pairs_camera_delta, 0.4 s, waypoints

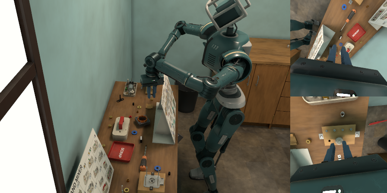R 65 -101 2279, -15 82 56, -7 -57 82, 24. L 33 -6 1610, -2 82 57, -97 13 -22, 16. Base. Camera 1275, 2 -82 -56

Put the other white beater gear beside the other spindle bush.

R: position x=-1 y=+21 z=+16 rotation rx=+0.0 ry=-1.8 rz=-1.2 | L: position x=+0 y=+0 z=+0 | base forward=+0 left=+0 turn_left=+0.0
